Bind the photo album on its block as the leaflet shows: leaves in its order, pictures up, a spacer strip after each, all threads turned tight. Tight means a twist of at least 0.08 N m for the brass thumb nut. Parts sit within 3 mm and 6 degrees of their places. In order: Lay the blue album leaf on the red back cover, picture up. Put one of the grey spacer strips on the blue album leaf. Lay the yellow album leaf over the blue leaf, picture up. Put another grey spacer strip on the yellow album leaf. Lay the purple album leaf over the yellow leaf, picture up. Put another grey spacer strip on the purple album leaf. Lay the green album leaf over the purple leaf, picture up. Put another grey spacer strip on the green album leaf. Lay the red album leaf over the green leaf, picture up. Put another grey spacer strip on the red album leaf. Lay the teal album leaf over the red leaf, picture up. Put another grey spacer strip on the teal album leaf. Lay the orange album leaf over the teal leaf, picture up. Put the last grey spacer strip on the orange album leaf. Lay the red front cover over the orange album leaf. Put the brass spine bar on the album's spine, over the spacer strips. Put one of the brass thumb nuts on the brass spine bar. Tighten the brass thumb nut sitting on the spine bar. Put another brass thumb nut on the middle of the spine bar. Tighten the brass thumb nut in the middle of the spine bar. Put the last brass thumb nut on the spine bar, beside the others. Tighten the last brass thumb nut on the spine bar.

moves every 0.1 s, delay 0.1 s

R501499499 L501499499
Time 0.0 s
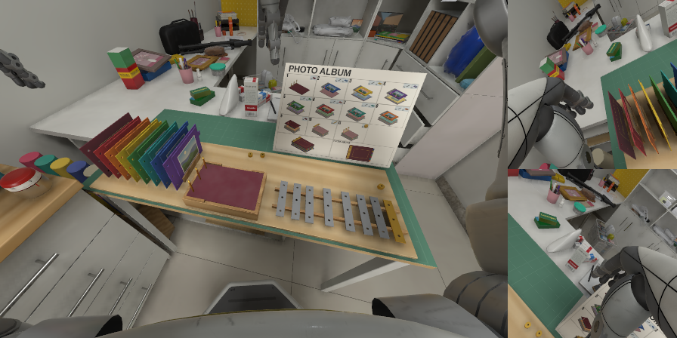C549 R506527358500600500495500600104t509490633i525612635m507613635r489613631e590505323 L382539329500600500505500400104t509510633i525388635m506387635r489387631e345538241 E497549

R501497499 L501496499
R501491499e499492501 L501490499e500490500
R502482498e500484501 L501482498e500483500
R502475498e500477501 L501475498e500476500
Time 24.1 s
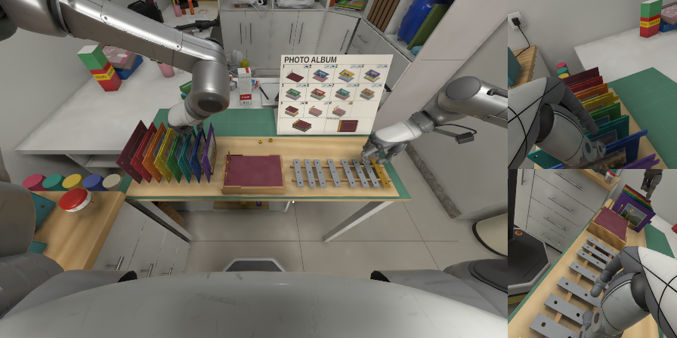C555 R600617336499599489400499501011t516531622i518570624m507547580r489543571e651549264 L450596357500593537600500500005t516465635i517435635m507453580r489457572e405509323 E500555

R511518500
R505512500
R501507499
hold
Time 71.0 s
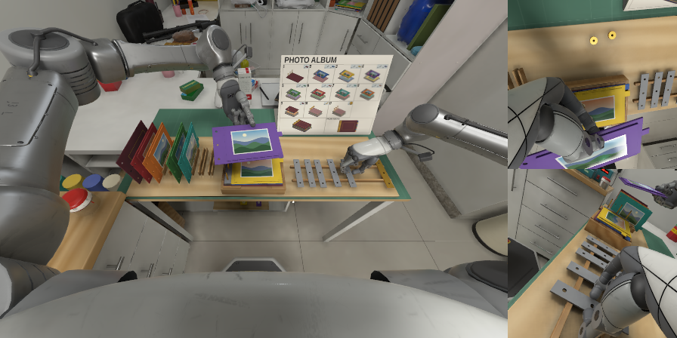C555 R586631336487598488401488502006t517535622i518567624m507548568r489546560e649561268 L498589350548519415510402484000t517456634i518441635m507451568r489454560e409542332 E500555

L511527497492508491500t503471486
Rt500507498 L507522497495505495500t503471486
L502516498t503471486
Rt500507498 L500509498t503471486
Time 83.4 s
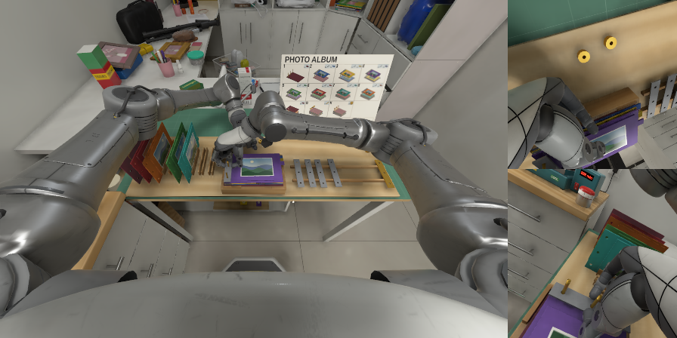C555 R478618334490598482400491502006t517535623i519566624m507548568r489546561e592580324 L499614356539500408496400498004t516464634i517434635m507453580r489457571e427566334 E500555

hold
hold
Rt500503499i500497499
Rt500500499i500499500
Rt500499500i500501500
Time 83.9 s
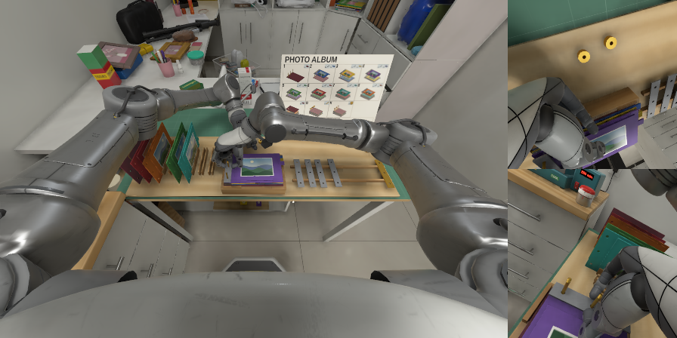C555 R478618334490598483400491502006t517535623i518566624m507548568r489546560e593581324 L499614356539500408496400498004t516464634i517434635m507453580r489457571e427566334 E500555

hold
Rt500498501i500502500
Rt499497500i499503500m500499504r500498504
Rm500500506r500497507
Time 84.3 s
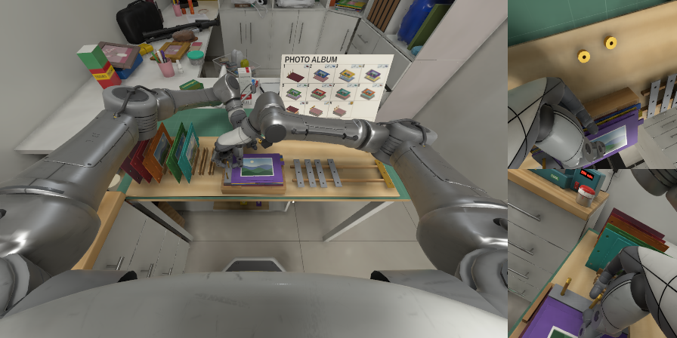C555 R478618334490598483400491502008t517533623i518568624m507548568r489546560e593581324 L499614356539500408496400498004t516464634i517434635m507453580r489457571e427566334 E500555

Rm500500506r500498508
Rm500500507r500499506
Rm500499506r500500504
R500498499
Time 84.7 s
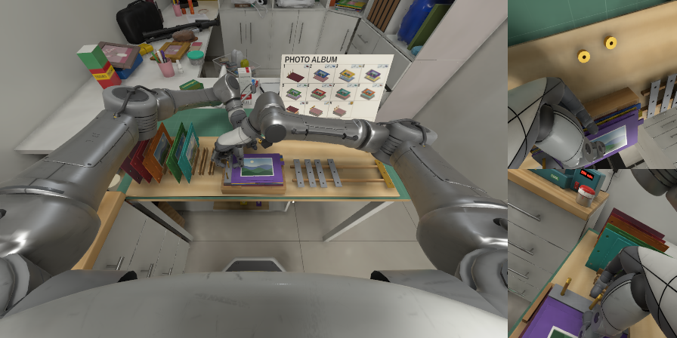C555 R478618334490598483400491502011t516531623i518570624m507547577r489543569e593581324 L499614356539500408496400498004t516464634i517434635m507453580r489457571e427566334 E500555

hold
R500496499m500500501r500500501
R500492498
R500482499
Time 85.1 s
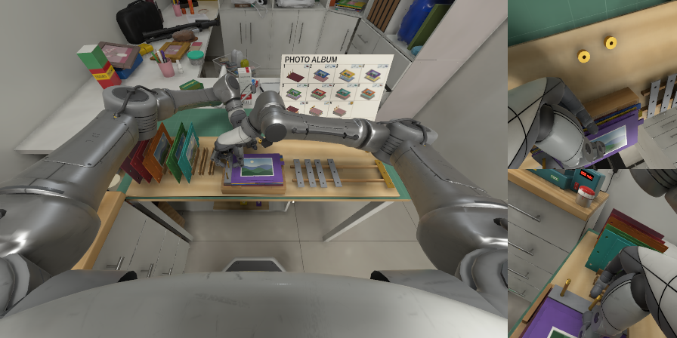C555 R478617334490598482400491502011t516531622i518570624m507547580r489543571e593580324 L499614356539500408496400498004t516464634i517434635m507453580r489457571e427566334 E500555

R500471499e499479507
R509463499 L499494500502498502500
R525461500 L497486502505495504500
R543470500501500501500 L494474504508491508500
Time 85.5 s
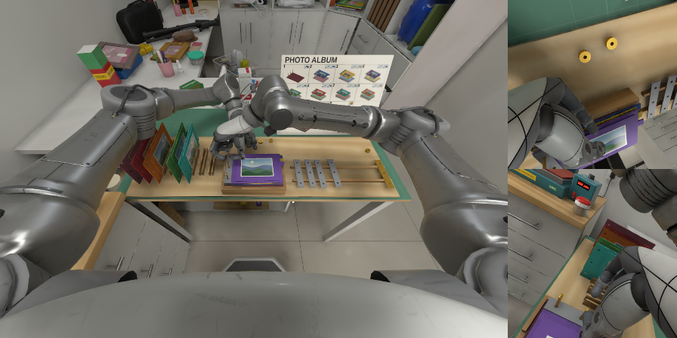C556 R480606333490598483400491502011t516531622i518570624m507547580r489543571e594573326 L499613356541502409497400496004t516464634i517434635m507453580r489457571e426565334 E500555

R555485500502500501500 L492464506511488512500
R562498500502500501500 L491455508514485515500
R564505500501500501500 L490448510516483517500
R564507500501500501500 L485448509518482518500e478435489
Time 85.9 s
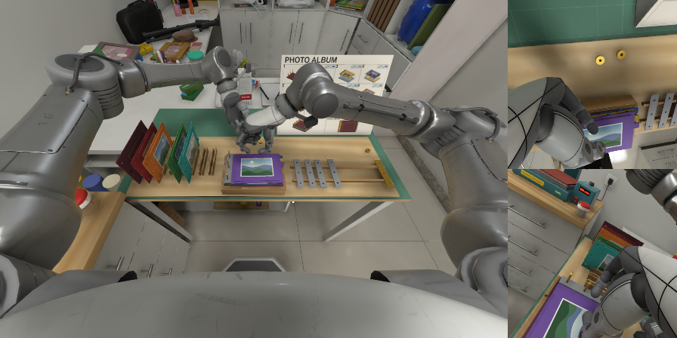C555 R502600334488598486401488502011t516531622i518570624m507547580r489543571e613567317 L496599360554525420517403481004t516464634i517434635m507453580r489457571e414549333 E500555

R564509501 L480454506518481519500e480434484
R563511500501500500500 L474464502518481519500
R562513501 L468474499518481519500
R562515501 L461485495518481520500
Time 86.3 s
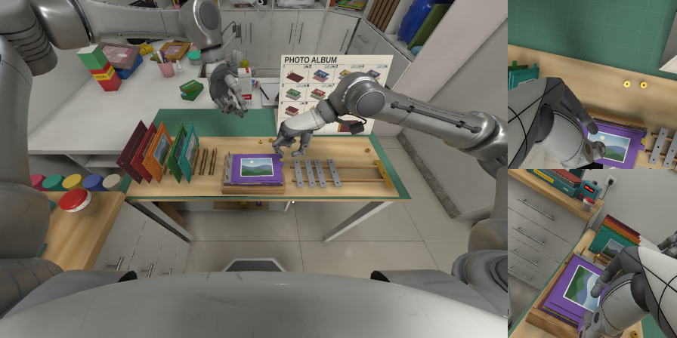C555 R528604335486598488401486502011t516531622i518570624m507547580r489543571e632565300 L488583363561558447548419467004t516464634i517434635m507453580r489457571e404522327 E500555

R561517501 L455494491517481520500
R560519501 L452500489517481520500
R559521501 L451503488517481520500e490468476
R555523501e512494475 L451504488518481520500
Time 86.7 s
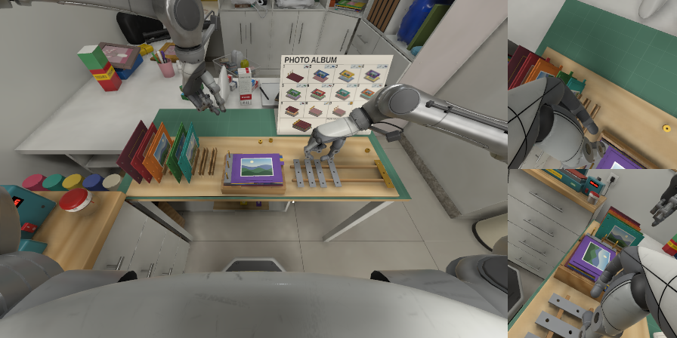C555 R553611336486598488401486502011t516531622i518570624m507547580r489543571e643561283 L469582362552583481576444467004t516464634i517434635m507453580r489457571e395505316 E500555

R547524501e509497480 L451505488518481521500
R535523500e504501489 L452506488517481521500
R522521500 L452507489517481521500
R511517500 L455510490516482520500
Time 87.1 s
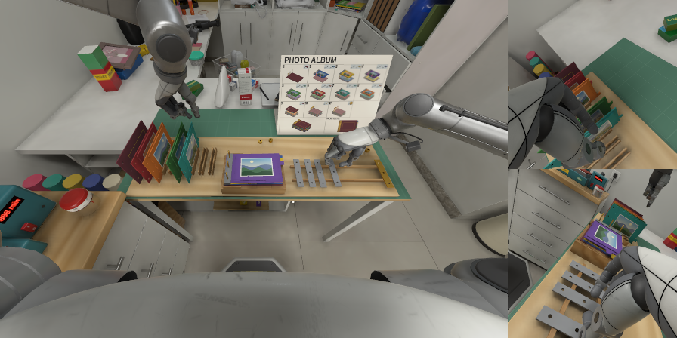C555 R570621336486598488401486502011t516531622i518570624m507547580r489543571e648559273 L449585359528595516595475481004t516464634i517434635m507453580r489457571e393494307 E500555

R504511499 L460514491514484518500
R501506499 L470518493510487514500
L481521495506492509500
L490520497503496505500
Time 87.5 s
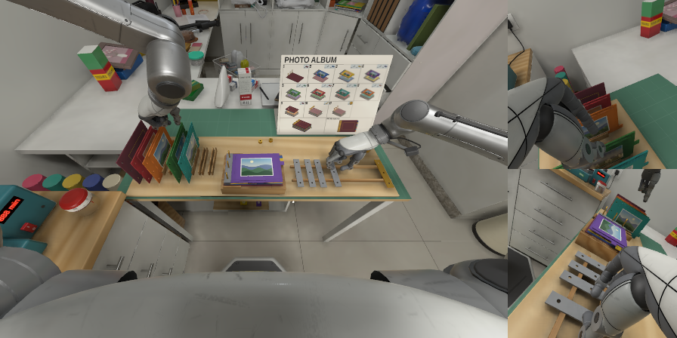C555 R572625336487598488401487502011t516531622i518570624m507547580r489543571e648561273 L434591357504593536600497498004t516464634i517434635m507453580r489457571e397492308 E500555

L496514499
L498507499
hold
hold
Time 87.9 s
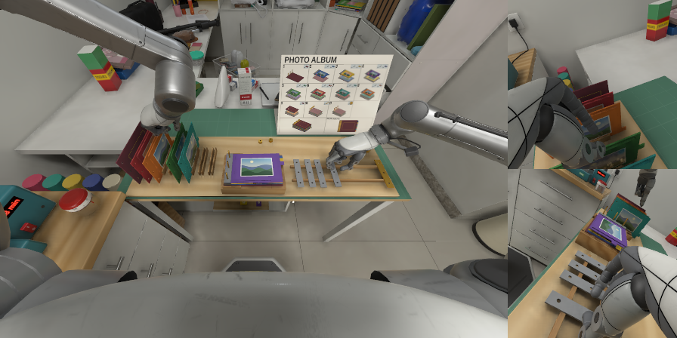C555 R572625336487598488401487502011t516531622i518570624m507547580r489543571e648561272 L432596356500593538600500500004t516464634i517434635m507453580r489457571e399495312 E500555

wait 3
R498498500
L499500499
hold
hold
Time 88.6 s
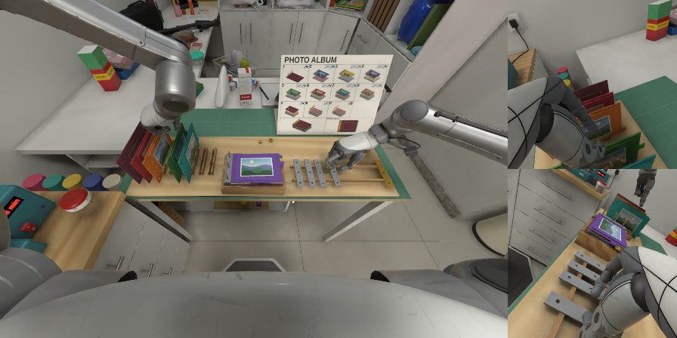C555 R572625337487598488401487502011t516531622i518570624m507547580r489543571e648561273 L432596356500593538600500500004t516464634i517434635m507453580r489457571e399495312 E500555

hold
R500504498 L500503499500500501500
R501508498 L501508498500500502500
R502511499 L502512498500500502500
R501511499 L502513498500499502500
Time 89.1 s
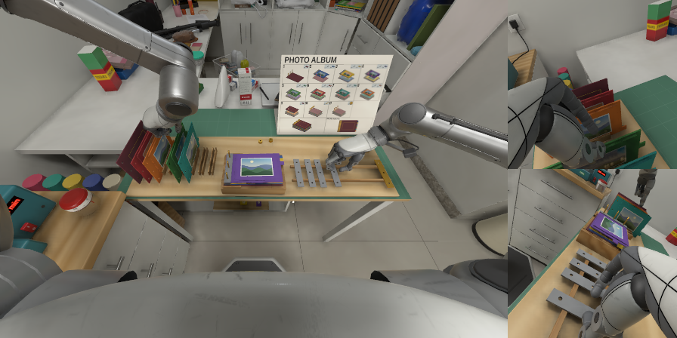C555 R573627336487598488401487502011t516531622i518570624m507547580r489543571e648562273 L432598356498593538600502500004t516464634i517434635m507453580r489457571e401496314 E500555

R500510499 L501513498e511507510
R500506499501499500500 L500512499500500501500
R500502499 L499510499
R499500499500500500500 L499507499
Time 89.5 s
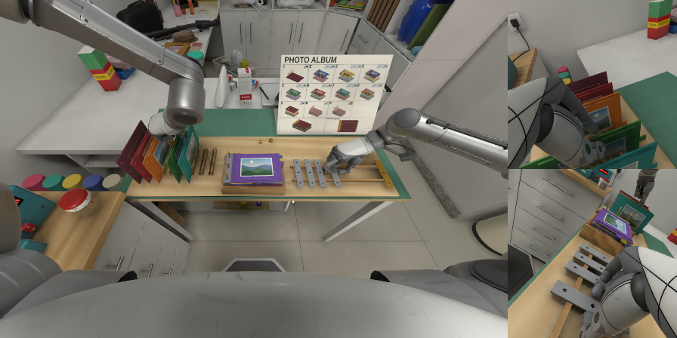C555 R573631336487598488401487501011t516531622i518570624m507547580r489543571e647564272 L433604356496593537600504500004t516464634i517434635m507453580r489457571e405499317 E500555

hold
L499501499
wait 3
Rt501504500i501496500 Lt500498500i500503500
Rt500503499i500497499 Lt500497500i500504500
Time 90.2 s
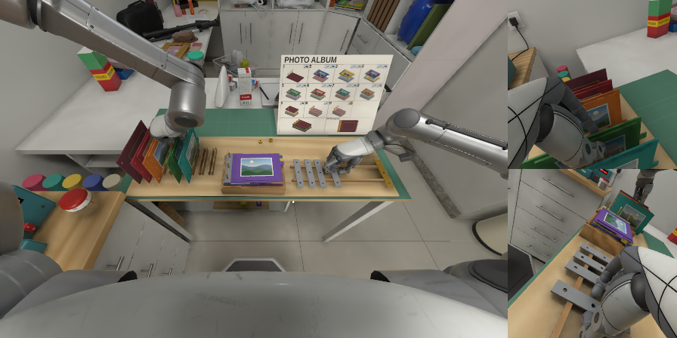C555 R573631336487598488401487502011t516531622i518570624m507547580r489543571e647565273 L433605356496593537600504500004t516464634i517434635m507453580r489457571e405500319 E500555

Rt501510497i502491496m500500498r500500498 Lt501497500i501504500
Rt500502500i500498500m500500501r500500501 Lt501497500i501505500
Rt500504499i500496499m500501500r500500499 Lt500497500i500504500
Ri500495499m500500499r500500499 Li500504500
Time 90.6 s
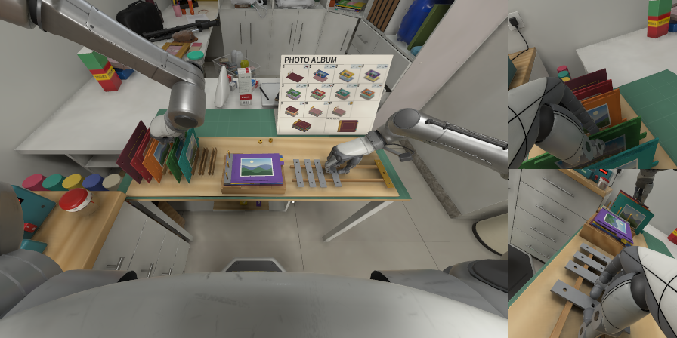C555 R573631336487598488401487502005t517535622i519567623m507547579r489543570e647565273 L433605356496593537600504500000t517461634i518439635m507453580r489457571e405500319 E500555

Rt500505499m500500497r500500497 Li500501500
Rm500500497 Lt501491497i502511496m500500499r500500499
Rm500500497r500501498 Lt502479492i504522490m500500497r500500497
Rt500504499r500501498 Lt503471486i506529484m500500496
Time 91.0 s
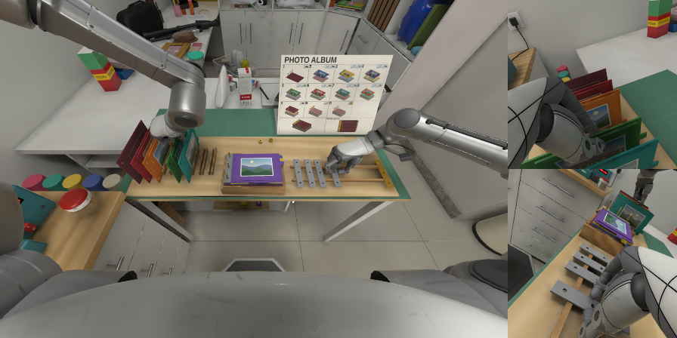C555 R573631336487598488401487502005t517535622i518566624m507547577r489543569e647565273 L433605356496593537600504500000t517460634i518441636m507453580r489457571e405500319 E500555

L500494499t503472487i505528485r500500497
Rm500500499 L500485499t503472487i505528485m500500497r500500497
Rr500500499 L499472499t503472487m500500497r500500497
Rm500500499 L499460499t503472487m500500497r500500497
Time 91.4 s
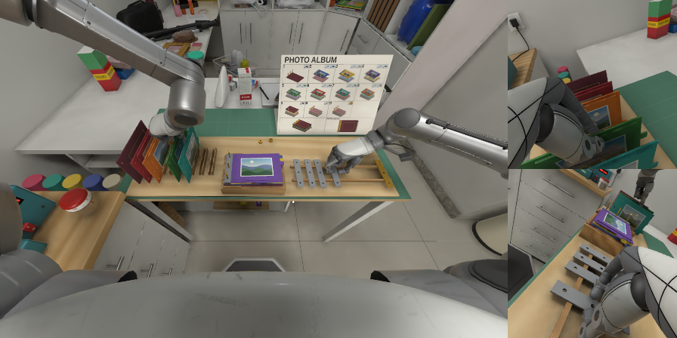C555 R573631336487598488401487502005t517535622i518566624m507547575r489544567e647565272 L433603356496593537600504500000t517458634i518443635m507453576r489457567e405499317 E500555

Rr500500499 L499449499t503472487m500500497r500499497
Rm500500499 L499440499t503472487m500500497r500499497e489470470
Rr500500499 L502436499498501498500t503472487m500500497r500499497e487471467
L508438499495505495500t503472487m500500497r500499498e485477468
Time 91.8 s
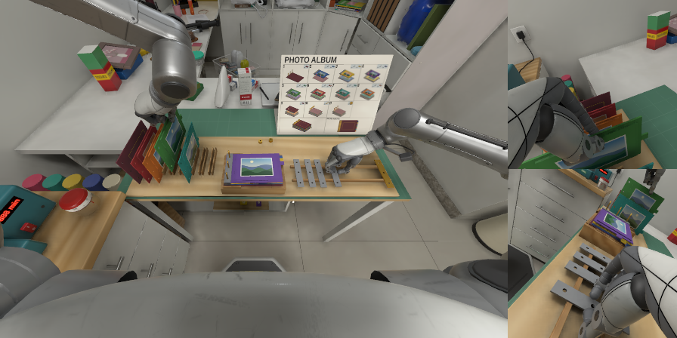C555 R573631336487598488401487502005t517535622i518566624m507547574r489544566e647565273 L433583356497593537600504500000t517458634i518443635m507453572r489456563e400488307 E500555

L515452499491509491500t503472487m500499497
L524474499487514486500t503472487r500498499
L529493499484517482500t503472487m500499498
L531505500483519481500t503472487m500499499
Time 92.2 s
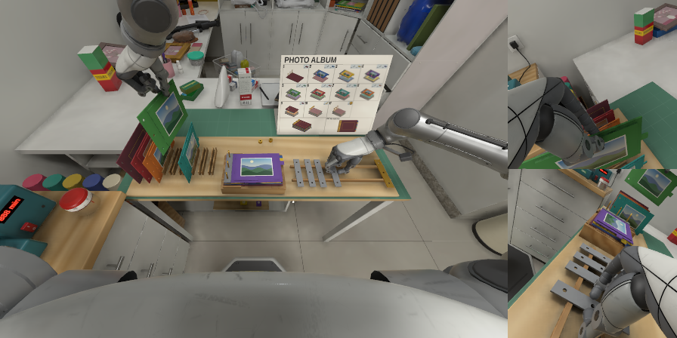C555 R573631337487598488401487502005t517535622i518566624m507547574r489544565e647565273 L440564356512596525599491489000t517458634i518443635m507452569r489455561e393482297 E500555

L532511500483519480500t503472487
L533516500482519480500t503472487
Rm500501499 L533518500482519480500t503472487
L533519499482519480500t503472487e499530523
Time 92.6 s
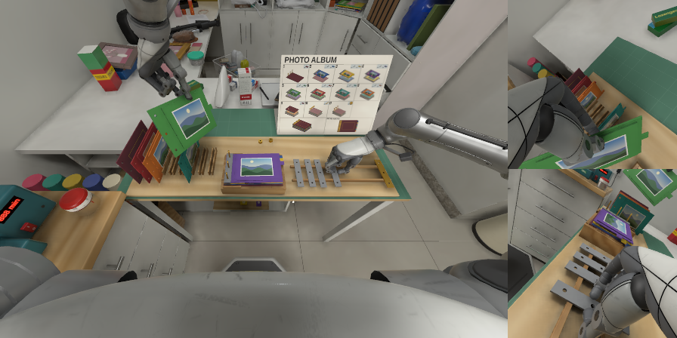C555 R573631337487598488401487502005t517535622i518566624m507547574r489544565e647565273 L455567354539592495587461470000t517458634i518443635m507451568r489453560e388491301 E500555

L534519499483518480500t503472487e503532525
L535520499483518480500t503472487e506536528
L535521500482518480500t503472487e510541531
L535522500482519480500t503472487e515545533
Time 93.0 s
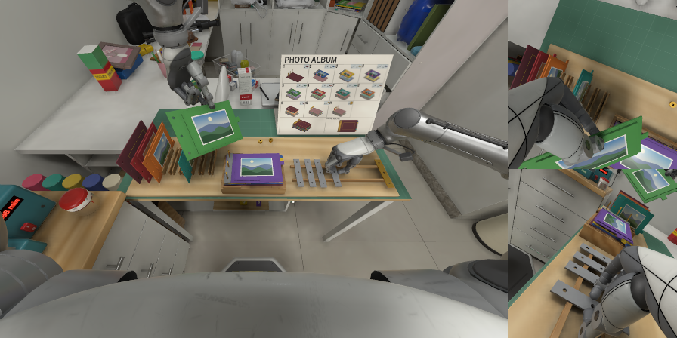C555 R573631336487598488401487502006t517535622i518566624m507548573r489544565e647565273 L470573353556573461564432463000t517458634i518443635m507451568r489453560e390502310 E500555

L536522499482518480500t503472487e520548533
L537523498482518480500t503472487
L537525497482518480500t503472487
L538528497482518480500t503472487
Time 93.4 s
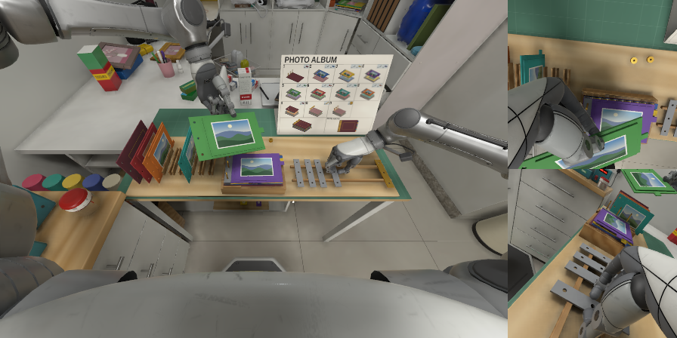C555 R573631336487598488401487502006t517535622i518566624m507548573r489544565e647565272 L485580352557544430533410471000t517458634i518443635m507451568r489453560e397520323 E500555

L536531497483516481500t503472487
L532533497485514484500t503472487
L523533496489511488500t503472487
L515529496493507492500t503471487e528534507
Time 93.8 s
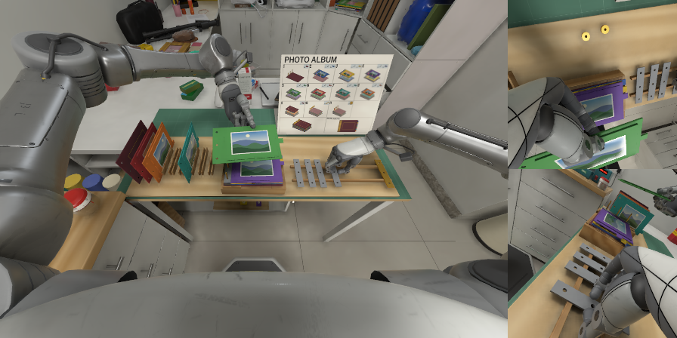C555 R573631336487598488401487502006t517535622i518566624m507548573r489544565e647564272 L499591350545511411504401489000t517458634i518443635m507451568r489453560e413543333 E500555

L508523497496504495500t503471487
L504516498t503471487
L501510499t503471487
L499503499t503472487
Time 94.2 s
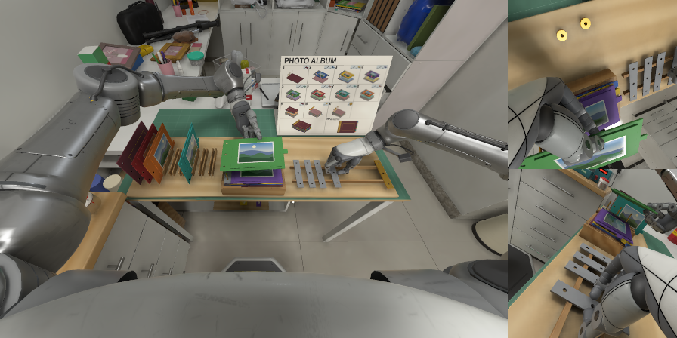C555 R573632336487598488401487502006t517535622i518566624m507548573r489544565e647565272 L503602349538501408495400496000t517458634i518443635m507451568r489453560e421555335 E500555

Lt503471487
Lt503471487
Lt503471487
Lt503471487
Lt503471487
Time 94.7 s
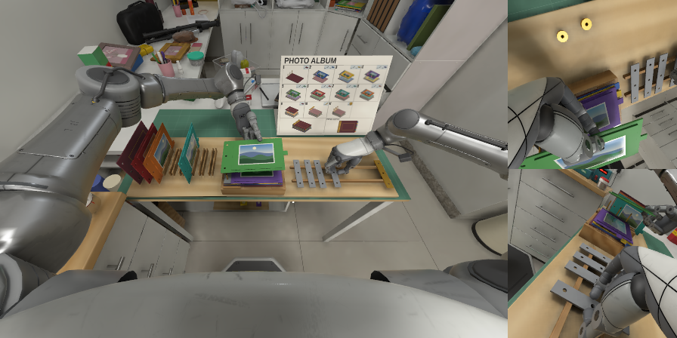C555 R573632336487598488401487502006t517535622i518566624m507548573r489544565e647565272 L503603350538502408495400496000t517458634i518443635m507451568r489453560e421555335 E500555

Lt503471487
Lt503471487
Lt503471487
L499500499499500500500t503471486
L499502498499500499500t503471486
L499505498498500499500t503471486
L499507498498500498500t503471487
L499507497t503472487
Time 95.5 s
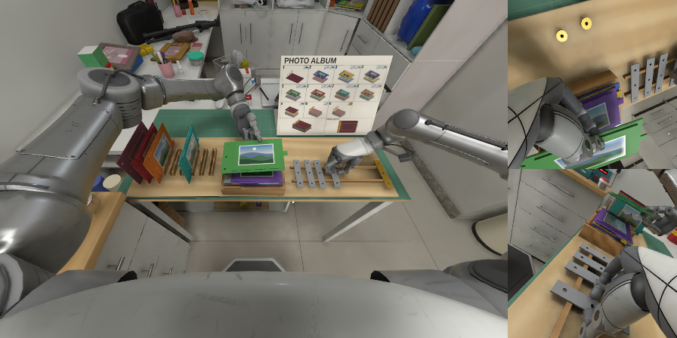C555 R573632336487598488401487502006t517535622i518566624m507548573r489544565e647565272 L503604349538500408494400497000t517458634i518443635m507451568r489453560e421557335 E500555

L499507497499499499500t503472487
L500506498499499499500t503471486
L500507498t503471486
L499506498t503471486
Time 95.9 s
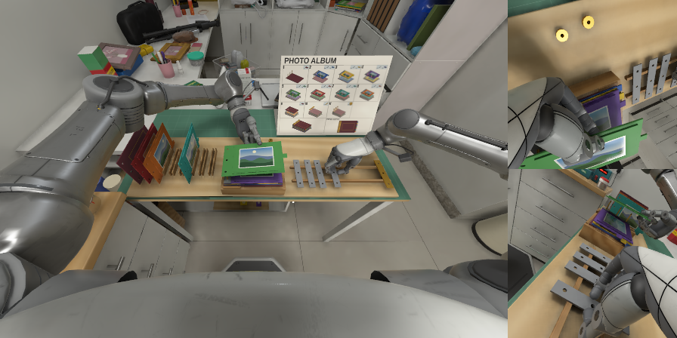C555 R573632336487598488401487502006t517535622i518566624m507548573r489544565e647565272 L503607349539498408492400499000t517458634i518443635m507451568r489453560e421560335 E500555

L499504499t503471487
L499502499t503472487
Lt503472487
Lt503471486
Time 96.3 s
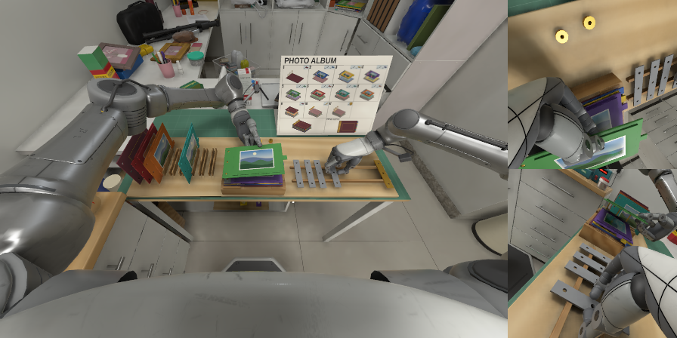C555 R573632336487598488401487502006t517535622i518566624m507548573r489544565e647565272 L503609349539497408492400500000t517458634i518443635m507451568r489453560e421561334 E500555

Lt503471486
Lt503471486
Lt503471486
Lt503471486
Lt503471486
Lt502471486i505527486
Rt500504499i501495498 L499500499t502471486
Rt500504499 L499503499t502472487
